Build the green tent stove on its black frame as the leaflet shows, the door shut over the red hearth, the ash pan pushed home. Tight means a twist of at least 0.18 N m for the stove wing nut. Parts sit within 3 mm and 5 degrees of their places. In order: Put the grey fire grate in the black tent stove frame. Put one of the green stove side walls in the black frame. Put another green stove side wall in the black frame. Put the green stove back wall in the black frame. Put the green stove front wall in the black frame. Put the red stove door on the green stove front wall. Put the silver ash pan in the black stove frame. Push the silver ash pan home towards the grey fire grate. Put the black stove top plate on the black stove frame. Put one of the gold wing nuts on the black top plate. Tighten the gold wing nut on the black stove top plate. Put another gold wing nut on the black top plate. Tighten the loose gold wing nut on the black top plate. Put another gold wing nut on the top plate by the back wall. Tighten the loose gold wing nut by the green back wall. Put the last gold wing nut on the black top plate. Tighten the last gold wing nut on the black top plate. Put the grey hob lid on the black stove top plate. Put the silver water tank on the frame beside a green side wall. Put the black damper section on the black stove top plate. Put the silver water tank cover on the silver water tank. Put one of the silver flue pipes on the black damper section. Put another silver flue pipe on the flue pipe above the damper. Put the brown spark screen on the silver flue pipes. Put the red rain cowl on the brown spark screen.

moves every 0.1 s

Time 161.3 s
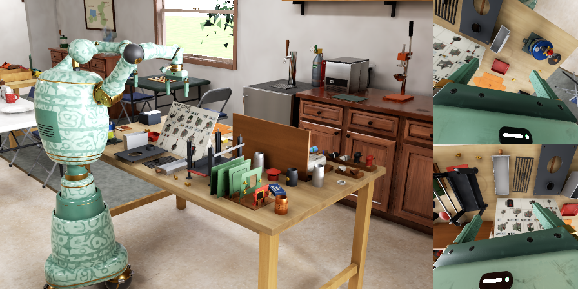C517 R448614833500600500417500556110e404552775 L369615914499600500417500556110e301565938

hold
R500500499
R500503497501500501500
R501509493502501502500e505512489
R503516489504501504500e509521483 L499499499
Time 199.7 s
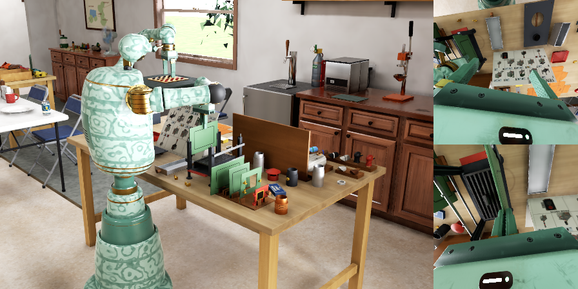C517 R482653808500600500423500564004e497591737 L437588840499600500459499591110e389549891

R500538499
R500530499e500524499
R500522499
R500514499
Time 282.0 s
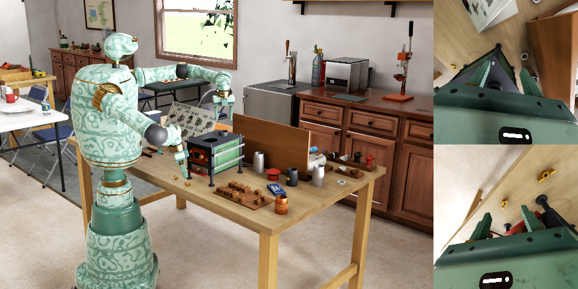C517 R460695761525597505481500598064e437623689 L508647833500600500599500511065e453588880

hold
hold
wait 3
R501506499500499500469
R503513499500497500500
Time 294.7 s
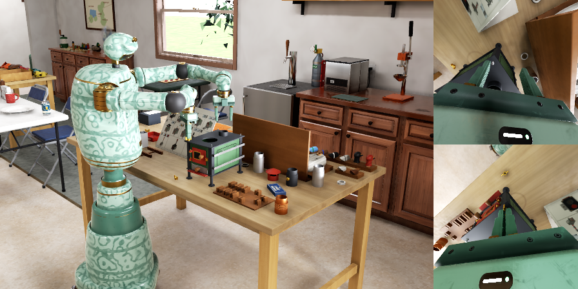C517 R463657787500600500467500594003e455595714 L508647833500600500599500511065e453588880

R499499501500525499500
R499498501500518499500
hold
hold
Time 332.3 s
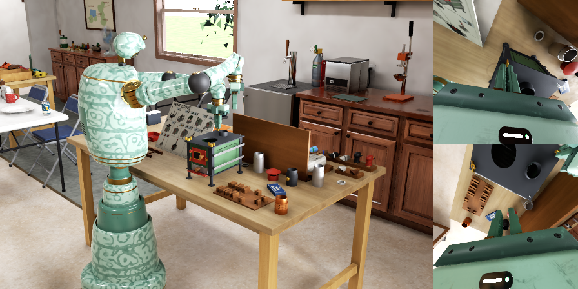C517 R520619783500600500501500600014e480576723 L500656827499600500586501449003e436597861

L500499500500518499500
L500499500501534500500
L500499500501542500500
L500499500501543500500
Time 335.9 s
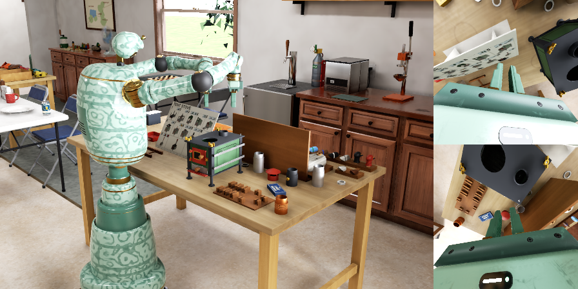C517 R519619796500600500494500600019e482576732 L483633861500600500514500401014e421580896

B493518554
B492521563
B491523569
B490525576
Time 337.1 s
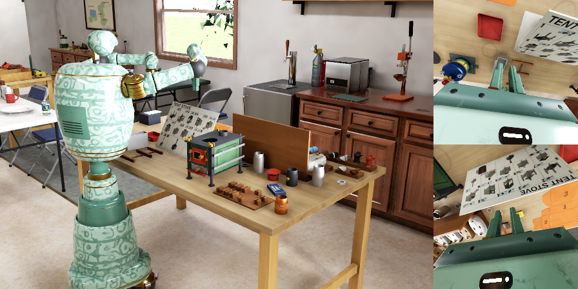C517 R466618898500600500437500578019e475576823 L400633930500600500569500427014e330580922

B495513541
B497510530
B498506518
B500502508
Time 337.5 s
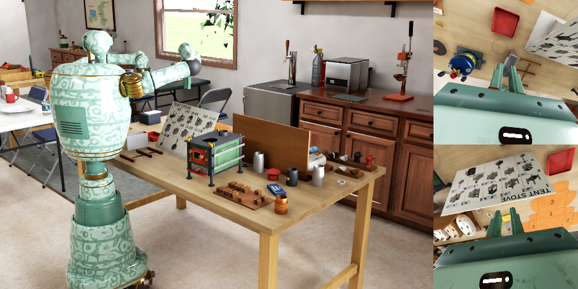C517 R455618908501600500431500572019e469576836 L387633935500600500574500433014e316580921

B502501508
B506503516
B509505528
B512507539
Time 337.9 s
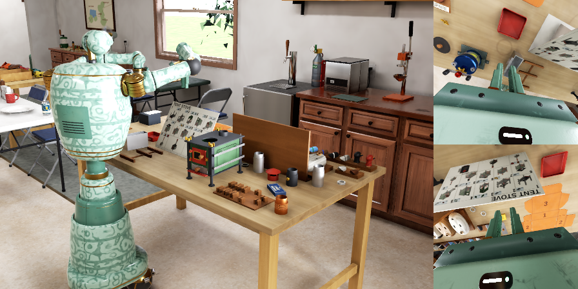C517 R450618917500600500427500568019e468576845 L380633940500600500578500437014e311580922

B515509549
B518510558
B520511565
B522512571
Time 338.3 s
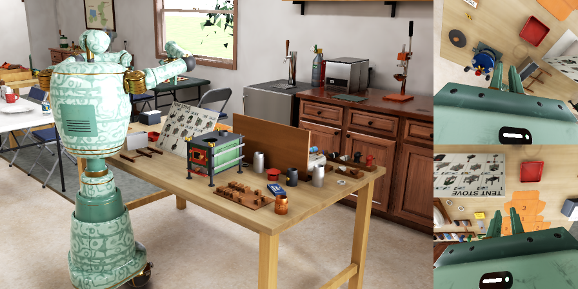C517 R429619945500600500416500554019e460576874 L356633955500600500588500452014e292580924

B523513575
B524514576
B524515578
B524514579
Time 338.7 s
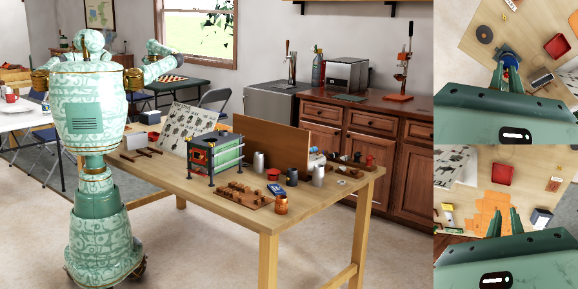C517 R395619974500600500406500534019e441576911 L321633967500600500596500473014e267580923

B523513575
B522512570
B520512564
B518510558
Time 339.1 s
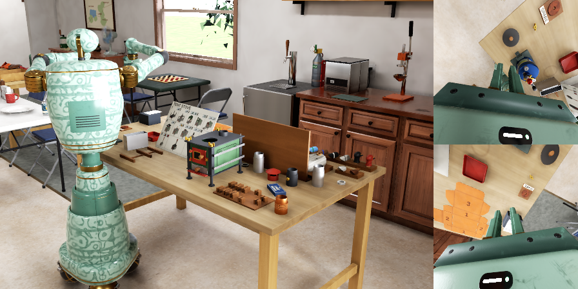C517 R360619992500600500401500514019e417576942 L289633971500600500600500493014e244580916

B515509549
B512507539
B509505529
B506502518
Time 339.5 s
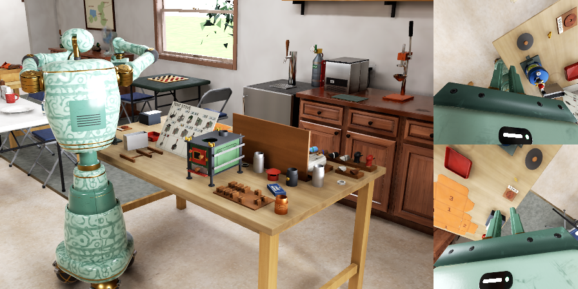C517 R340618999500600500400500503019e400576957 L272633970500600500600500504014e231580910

hold
hold
hold
hold
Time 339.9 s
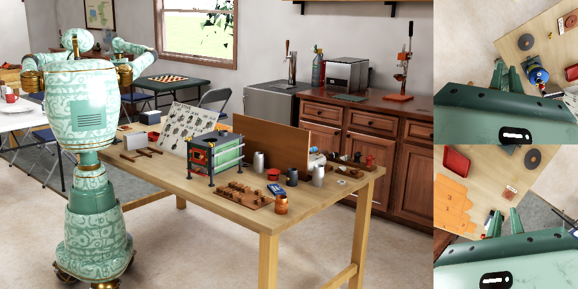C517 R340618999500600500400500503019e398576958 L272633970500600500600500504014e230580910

hold
hold
hold
R500501499
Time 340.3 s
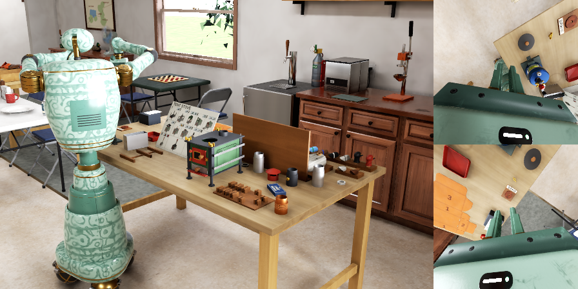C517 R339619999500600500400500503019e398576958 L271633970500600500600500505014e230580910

R499507499500498500500
R497515499500496500500
R495528498500492500500
R493540497500489500500
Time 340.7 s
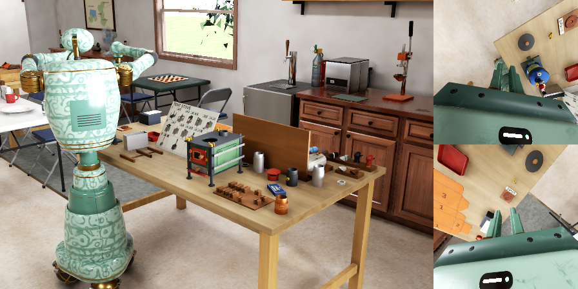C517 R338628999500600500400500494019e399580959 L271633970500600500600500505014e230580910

R492550496500486500500
R490555496500485500500
R490558496500484500500
R489559496500484500500
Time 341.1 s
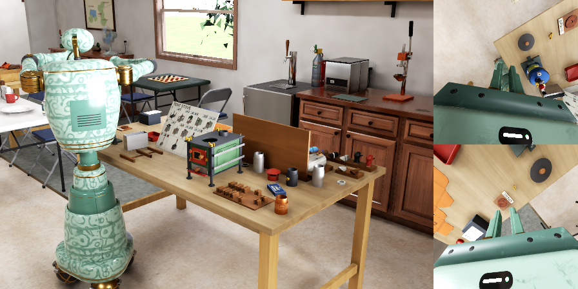C517 R333651997500600500404500472019e397592961 L271633970500600500600500505014e230580910

R490559496500486500500
R490558496501490500500
R490558496501494500500
R490557496
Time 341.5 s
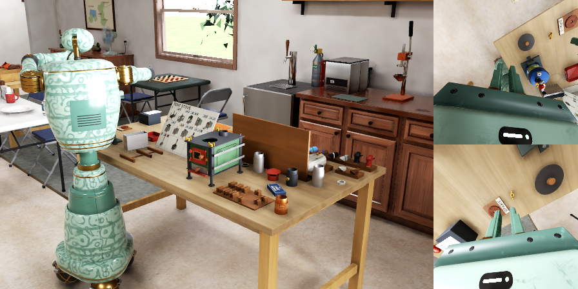C517 R329676996501600499408500460019e393605962 L271633970500600500600500505014e230580910

R491553496
R492546497
R494532498
R496521499
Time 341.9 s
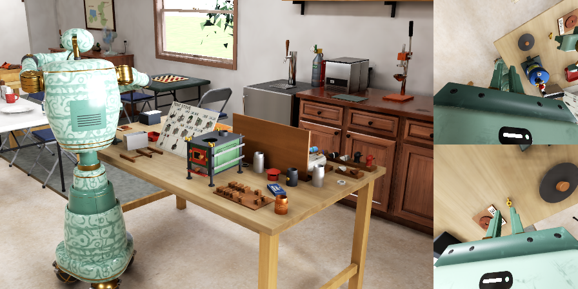C517 R326694995500600499408500460019e387615962 L271633970500600500600500505014e230580910

R498510499
hold
hold
hold
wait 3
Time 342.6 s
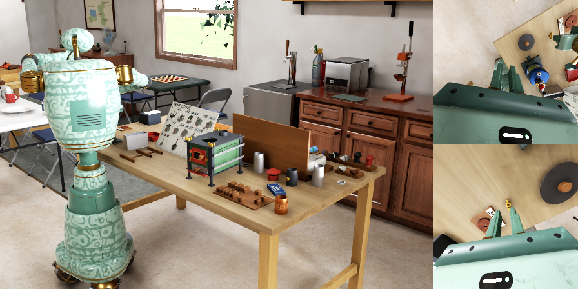C517 R325696995500600500408500460019e386617961 L271633970500600500600500505014e230580910

R497506500500501500500
R495513500
R496519500500501500500
R498522500
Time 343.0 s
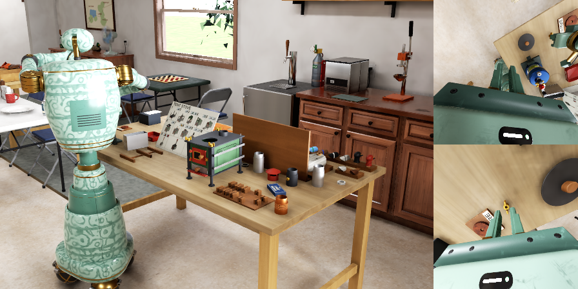C517 R324702995500600500408500461019e384620961 L271633970500600500600500505014e230580910

R499520499
R500514500
R500507500
hold
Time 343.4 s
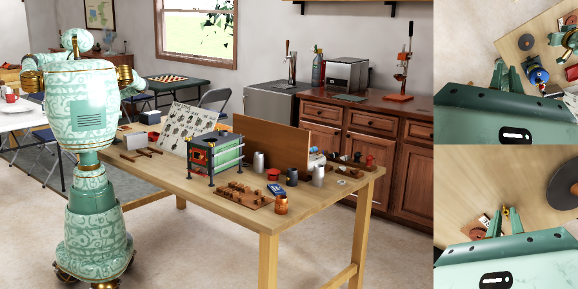C517 R324707995500600500408500461019e381623960 L271633970500600500600500505014e230580910

hold
hold
R500499499500500500481
hold
hold
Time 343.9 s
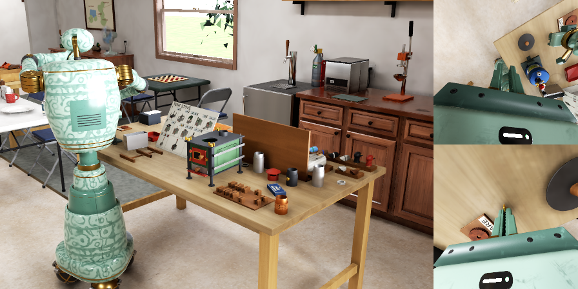C517 R324707995500600500408500461003e381623960 L271633970500600500600500505014e230580910

hold
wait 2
R500496500
R500489500
R502479501500502500500
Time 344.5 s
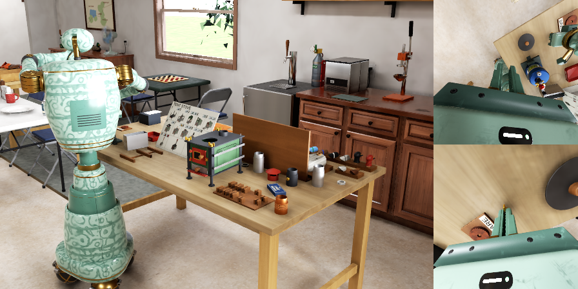C517 R324705995500600500408500461003e382622961 L271633970500600500600500505014e230580910

R505470503500505500500
R511462506500509500500
R518456509500515500500
R523451512500519500500
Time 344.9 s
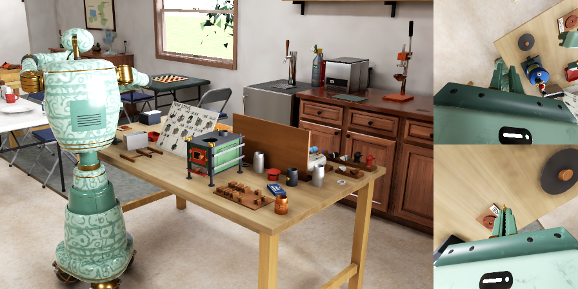C517 R328690997500600500403500474003e389614962 L271633970500600500600500505014e230580910

R525448514499522500500e521468500
R525448514499522500500
R525447514500522500500
R525447513500521500500
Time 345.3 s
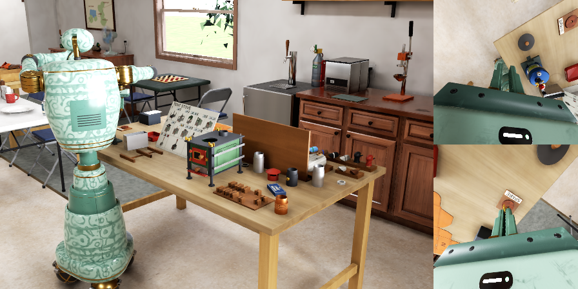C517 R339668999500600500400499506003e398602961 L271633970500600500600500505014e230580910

R526448514499521500500
R526448514499522499500
R525447514500522499500
R524450513500520500500
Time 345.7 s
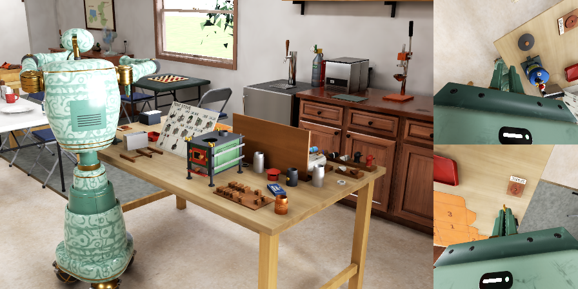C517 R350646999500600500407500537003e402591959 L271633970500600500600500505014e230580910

R521455511500518500500
R517465509500515500500
R512476507500510499500
R507486504500506499500
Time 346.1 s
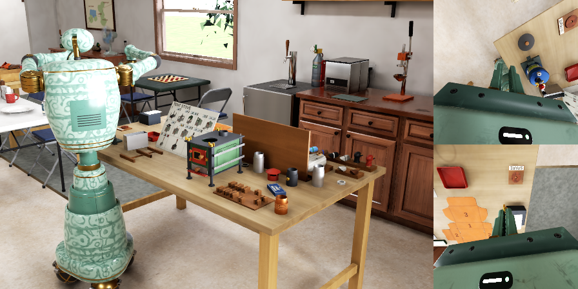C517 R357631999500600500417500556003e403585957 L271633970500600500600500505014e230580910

R502494501
hold
hold
B499500498
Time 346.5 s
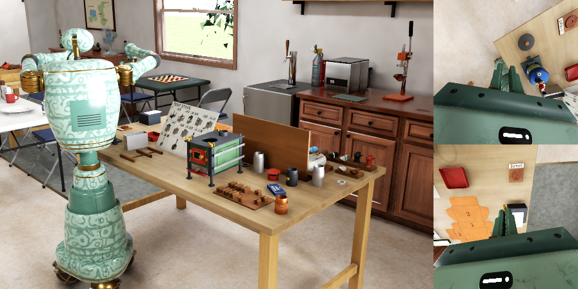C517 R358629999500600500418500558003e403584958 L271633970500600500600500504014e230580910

B498498493
B495497484
B492495476
B489493467
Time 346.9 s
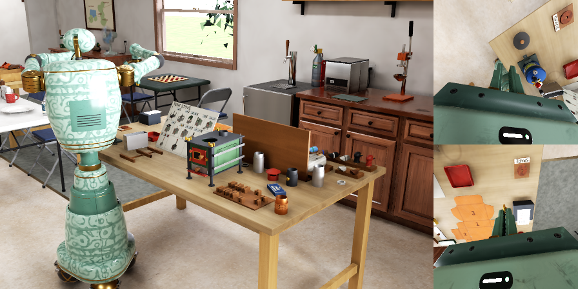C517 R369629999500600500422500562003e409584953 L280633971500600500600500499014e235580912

B486491460
R501499499 B483490451
B482489445
B479488438
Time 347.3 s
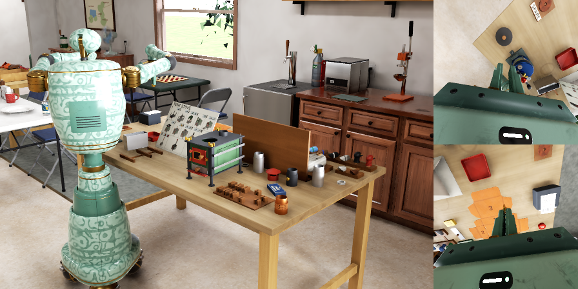C517 R399629996500600500432500573003e429584934 L305633970500600500599500484014e250580919

B477487434
B476486429
B475486424
B473485421
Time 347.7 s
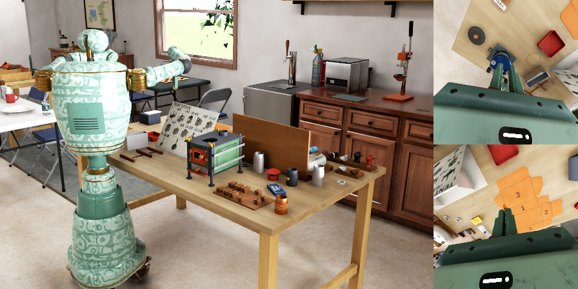C517 R438629968500600500449500586003e453584902 L341633963500600500593500463014e275580924

B472484419
B471484416
B471484415
B470484414
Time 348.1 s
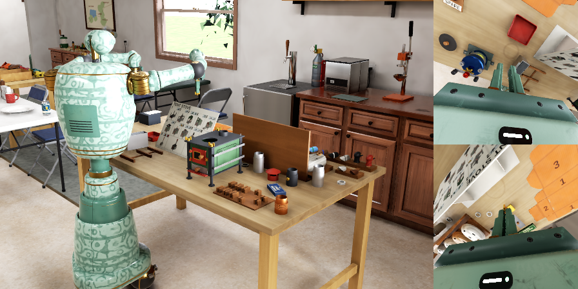C517 R474629926500600500472500596003e472584859 L379633945500600500581500442014e305580924

B471484416
B472484418
B473485421
B474486425
